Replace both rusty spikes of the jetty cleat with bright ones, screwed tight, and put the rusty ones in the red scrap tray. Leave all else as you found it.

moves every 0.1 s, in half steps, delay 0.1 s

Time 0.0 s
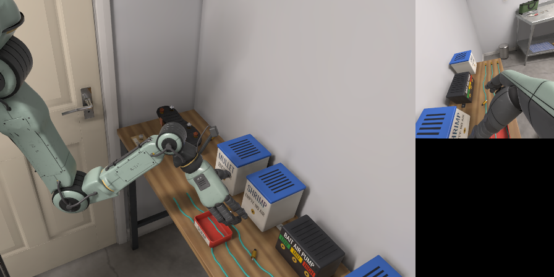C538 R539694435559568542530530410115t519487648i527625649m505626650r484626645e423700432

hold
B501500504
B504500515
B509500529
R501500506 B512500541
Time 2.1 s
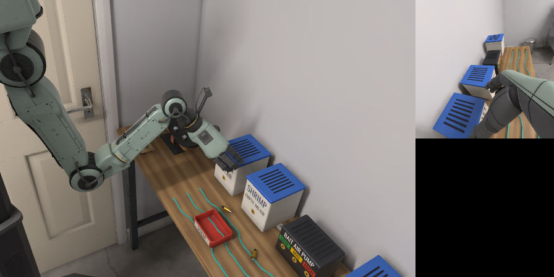C538 R536694490544568558555530422115t519487648i527625649m505626650r484625646e426700453

Rm503500500r502426449
Rr502449438
Rr502482451
Rr501498483
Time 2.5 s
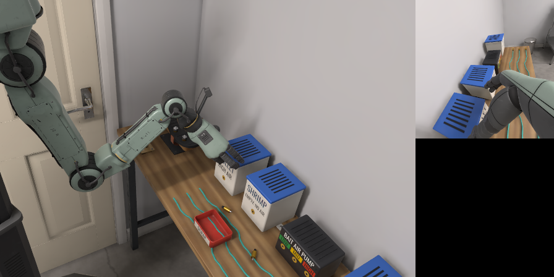C538 R536694490544568558555530422115t519487647i530625649m508626650r486549601e426700453

Rr501500494
R499500502t500502501i500496501m500498500
R495502514493498500500t500505501i500492501m500495500
R489502526486496499500t500508501i500490501m500492500
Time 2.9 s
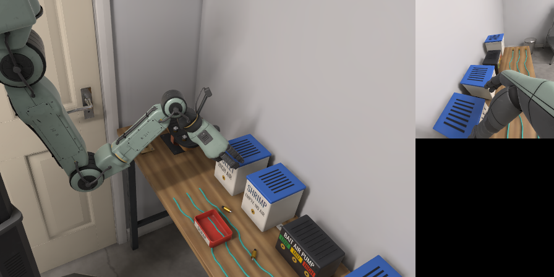C538 R536694490544569558556530422115t519488648i530623650m508625650r487548580e426700453

R479504549476494500500t500510501i501489500m500490500
R471508571466492500500t500510501i501490500m500489500
R465512590457488501500t500507500i500490499m500489500
R460514600454482506500t500505499i500490500m500489500
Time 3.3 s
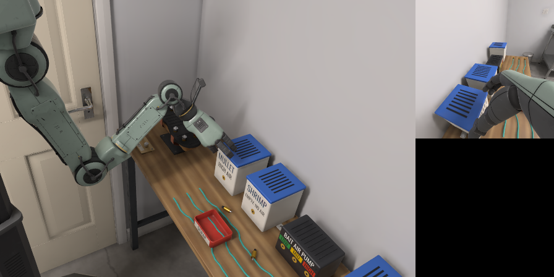C538 R530696502542580543560512421092t520500651i531609650m508613650r487548580e427699459

R461514602455480512500t500503498i500489500m500489500
R461516602457478518500t500506499i500489500m500488500
R462516601462476525500t500508500i500489500m500488500
R465514600469474529500t500510500i500489500m500489500
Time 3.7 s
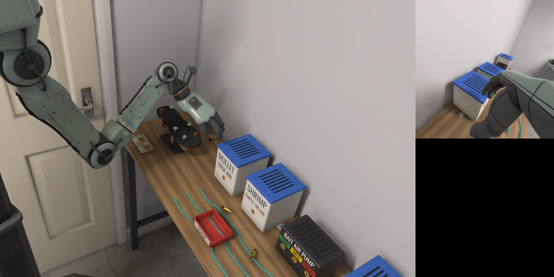C538 R521700524528594518572492431072t520506649i531595650m508598650r487548580e430694474

R469512591475476531500t500511500i500489500m500489500
R473512575479480529500t500511500i500489500m500489500
R481508550488486521500t500511500i500495500m500490500
R489504529493492513500t500511500i500496500m500495500
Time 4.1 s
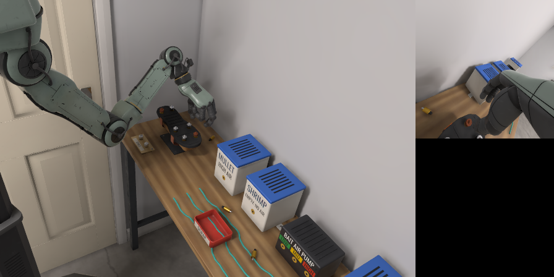C538 R513703542505600502583497445046t520518649i531582650m508585650r487548580e436685490

R495502514498496506500t500511500m500497500
R498500506500498503500t500500499
Rt501510498i499493499m500493498r500500498
Rt500501500i500499500m500499500r500500499
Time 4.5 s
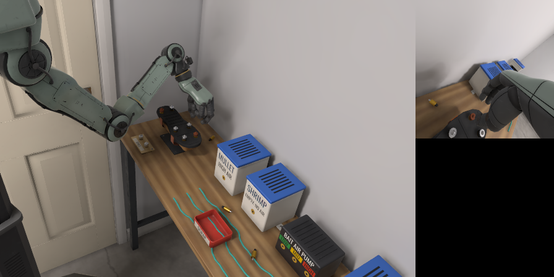C538 R512704545500600499585500447034t520527648i531580650m508580650r487548580e438682494

Rt500503501i500501500
Rt499499501i500503500m500502501r500500501
R500502500t501515497i499494498m500494498r500500499
R498512499500504500500t500502500i500501500m500501500r500500501
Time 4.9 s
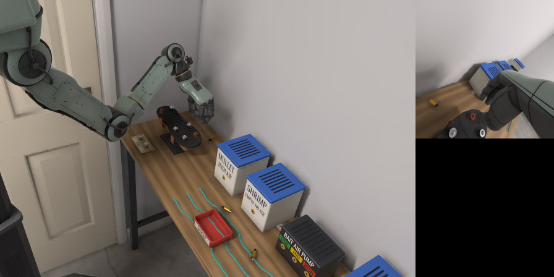C538 R512704544500600500585500447029t520531649i530579650m508579650r487548579e438682494

R495528496500512500500
R491550496500518500500
R491566496500522500500
R494560498500516500500
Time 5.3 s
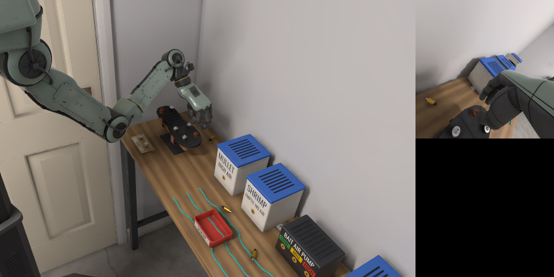C538 R510712544500600500579500438027t520533649i530579650m508579650r487548580e437683493

R496546499502508501500
R498532499
R500520497
R500510500
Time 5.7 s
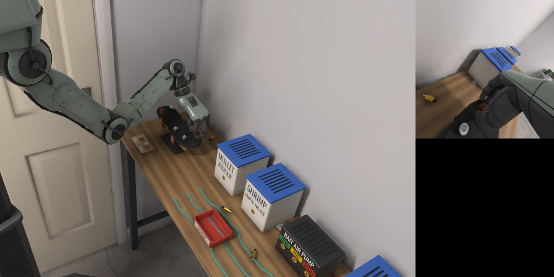C538 R510721544499600500575500434028t520533649i530580650m508580650r487548580e436684492

R500504500
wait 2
Rt500499500
hold
Rt500501500i500499500m500499500
Rt500504500i500496500m500495500
hold
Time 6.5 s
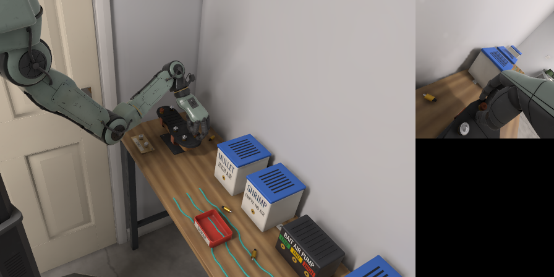C538 R510723543499600500575501434026t520534648i530579650m508579650r487548580e436684492

Rt500504500i500496500m500495500
R500500500t500504500i500496500m500495500
Ri500496500m500495500
Rt500504500i500495500m500495500
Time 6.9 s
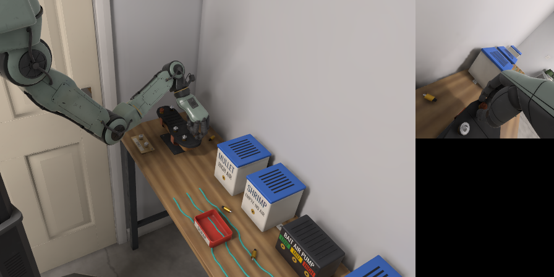C538 R510723543499600500575501434016t520538649i530574650m508573650r487548580e436684492

Rt500504500i500495500m500501500
R497500500500498500500t500499500i500495500m500501499
R497500500500496500500i500495500
R500502500500492500500t500508498i499496499m500493498r500500499
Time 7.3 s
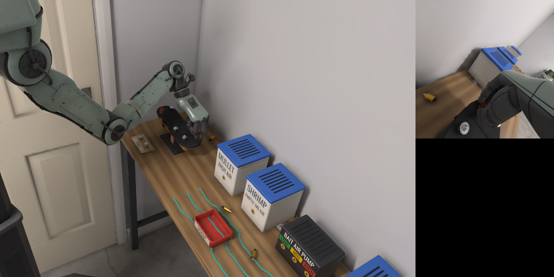C538 R510723543500600500576500435013t520540649i531570651m508573650r487548580e436685492

R500502500500484500500t501516495i498493497m500490497r500500496
R497502500500476500500t502523493i498490496m499488496
R497500500500470500500t502524491i498489495m499488495r500500496
R500500500500462500500t501524491i498488495r500500497
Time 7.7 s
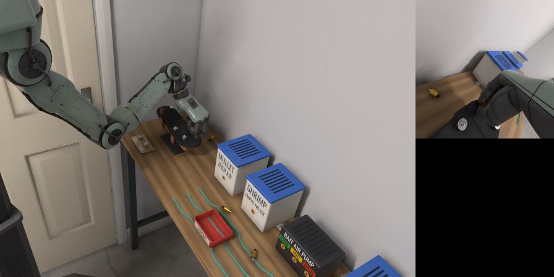C538 R510723543500600500584500446008t521542648i531569650m508571650r487548576e434687489

R501500498501444498500r500500497
R501500498501430498500r500500497
R500500500500426500500t498523491r500501497
R502500501502426501500
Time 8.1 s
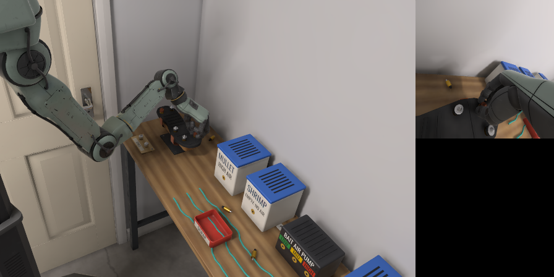C538 R509723543500600499599500489006t526543648i531569650m507568649r487548573e429693480

R502500501503426500500t492521492i497487495m500492496r500501497
R500500503501428498500
R500500503500430500500t488521492m500495497r500501497
R500500503502432501500
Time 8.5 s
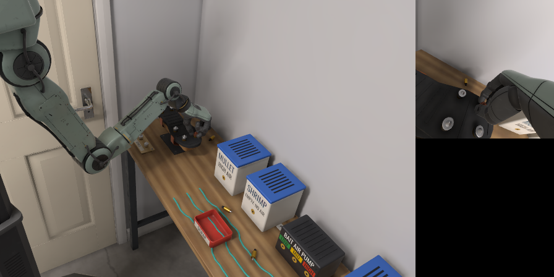C538 R510723543500600499590500543004t529544648i530570650m507565648r487549569e427696470

R502500501502432501500t487521491m501495497r499502498
R502500501500432500500
R503500500500432500500
R504500501502430501500i499491497m500489495
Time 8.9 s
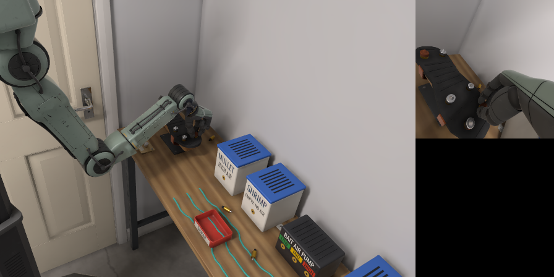C538 R509723543501600500556500583007t520542648i530567649m508570649r486552567e431696467

R506500499500426503500
R507500500499424502500i499494498
R506500502499424502500
R506500502499424502500
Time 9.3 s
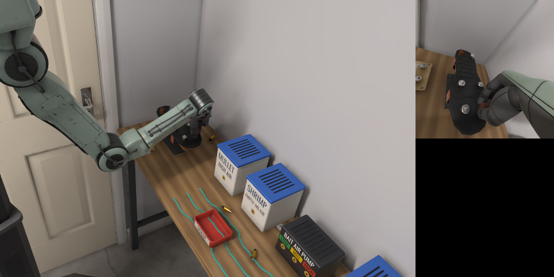C538 R509723543500600500503500600007t519542648i531566649m508570649r486552567e442692469

R506500502499422502500
R508500503499422502500
R506500505499422502500
R505500506499422502500
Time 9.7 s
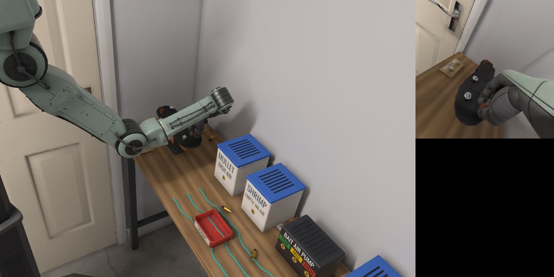C538 R510723542500600500446500584007t519542648i531566649m508571649r486552567e456681475

R505500506499426502500
R504500505498440499500
R503500507498456499500
R503500507497476500500t498522492i498493497m499487494
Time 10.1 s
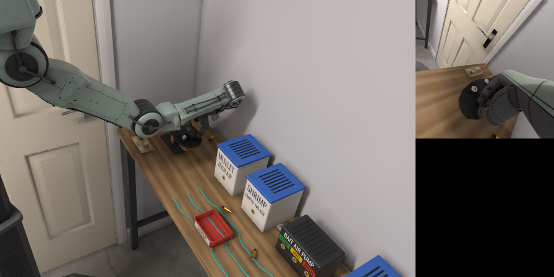C538 R510723542500600501412500547007t519543648i531566649m508571650r486552567e467668485

hold
hold
Rt498517494i498495498m500490496
R501500506498502499500t499506498i499498499m500496498
R501500506498506499500t500499500i500501500m501500500
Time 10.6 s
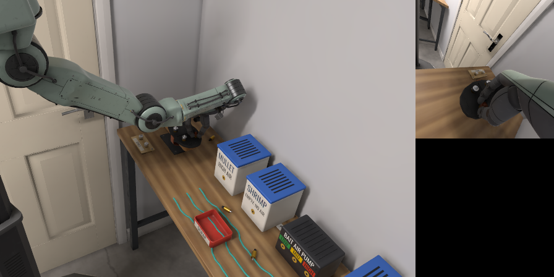C538 R510723542500600501409500541007t519543648i531567649m507571649r486552567e469664487

R501500506499514502500m500501500
R501500506499526502500t499499500
R500500503498538499500i500500499m500501500
R500500500498556499500t499498499i499501499m500503500
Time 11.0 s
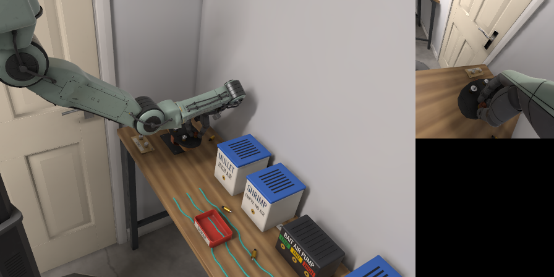C538 R510723543500600501414499551012t520540648i532570650m507572650r486552567e467667485

R498502499499570502500t499496499i499506499m500505500r500499503
R497502498499576502500t500495500i499506500m500504500r500499506
R497500498500578500500i499506500r500499506
R498500499500580500500t501499501i500502501r500499507
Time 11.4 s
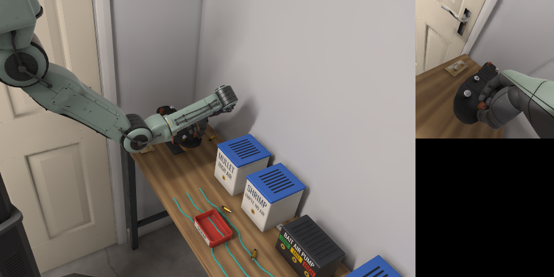C538 R510723543500600500449500586020t519536648i531575649m507576650r486551570e458680476

R498502499500580500500r501499506
R497502500500578500500m501500500r501498505
R497502500500576500500r500499503
R497502500498572499500r500499502
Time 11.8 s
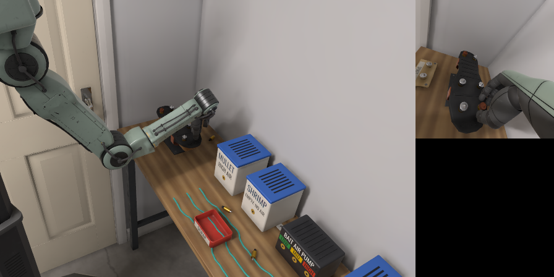C538 R510722543499600500508500600023t519535649i531577650m508577650r487549578e443691469

R498502499498570499500
R497502500498570499500
R499502502498568499500
R499502502498568499500
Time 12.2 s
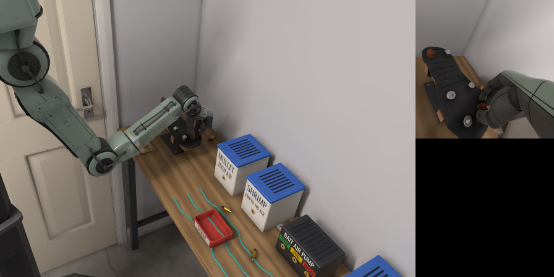C538 R510722543499600500560500580023t520535649i531577650m509577650r487548580e432696467

R499502502498568499500
R499502502498568499500
R499502502497570500500
R499502502497572500500
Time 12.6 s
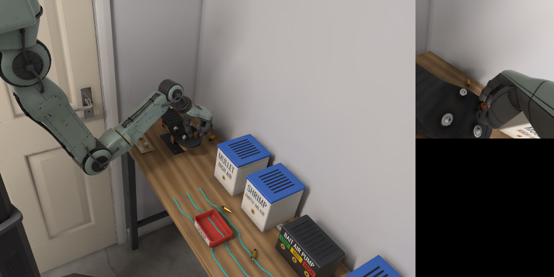C538 R510722543500600501592500539023t520535649i531577650m509577650r487548580e427697469

R500502503497574500500
R500500503497578500500
R499500502497580500500
R499502502497578500500
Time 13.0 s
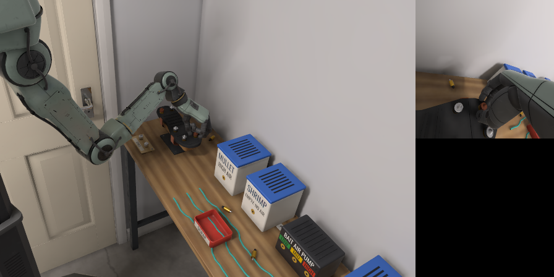C538 R510723543500600501598500482022t520535649i531577650m509577650r487548580e429693479

R499500502497564500500
R500498500496546502500
R500500500498528503500
R500500500499514502500
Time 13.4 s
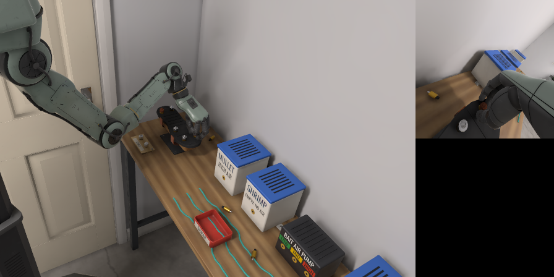C538 R510723543500600501578500438022t520535649i531577650m509577650r487548580e434686490

hold
R499500502500502500500
hold
R500500500
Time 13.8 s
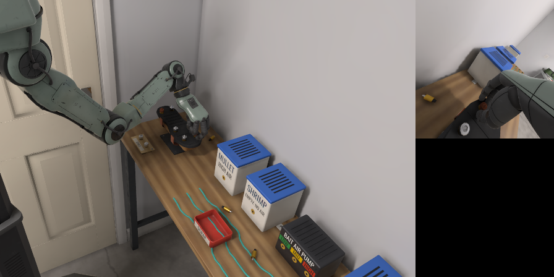C538 R510723543500600500574500433023t520535649i531577650m509577650r487548580e436684492

Rt500501500i500499500
Rt500504500i500496500m500496500
Rt500505500i500495500m500495500
Rt500505500i500495500
R499498502500498500500t500505500i500494500m500495500
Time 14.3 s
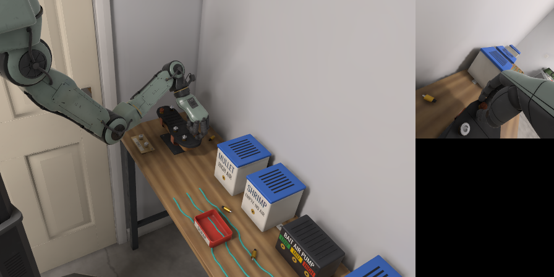C538 R510723543500600500574500433017t520538649i531574650m509574650r487548580e436684492

Rt500505500i500494500m499500500
Rt500499500i500494500
R500500500500498500500t500504499i499498499m500497499
R500500500500496500500t501509497i498497498m500494498r500501497
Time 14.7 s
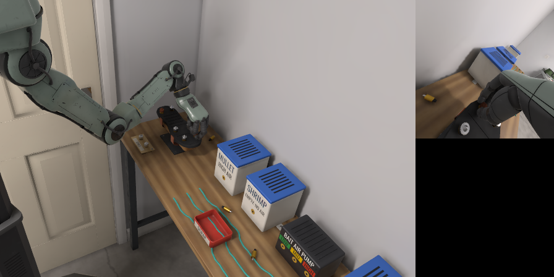C538 R510722544500600500574500433011t520541649i532569651m508574650r487548580e436684492

R498500499500484500500t501511497i498497498m500493498r500500496
R498500499500468500500
R498500499500450500500i499495498r500500497
R498500499500432500500t499510497r500500497
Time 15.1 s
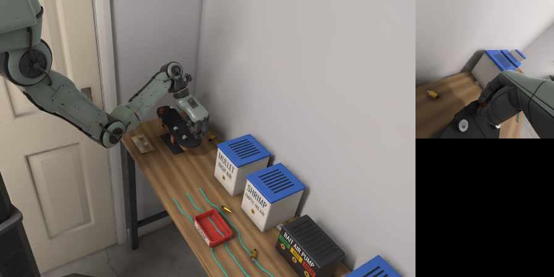C538 R510723543500600500583500444010t521542649i531569650m508572650r487548576e434687489

R498500499500424500500t499511496i499494498m500494497r500500497
R500500497500422500500t499512496m500493497r500500497
R500500497501424498500t499513496i499493498r500501497
R501498498503428500500r500501497
